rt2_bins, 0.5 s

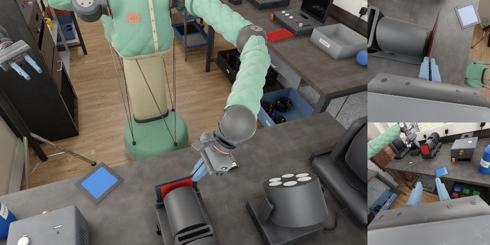R 533 -464 287, 76 53 -38, 54 -83 -10, 34. L 1031 -35 167, 0 -50 -87, -100 0 0, 3. Camera 1395 -175 788, -67 20 -72, 30 95 -2

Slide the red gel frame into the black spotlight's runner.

0 128 128 128 128 128 128 176 128 128 125 129 128 126 186
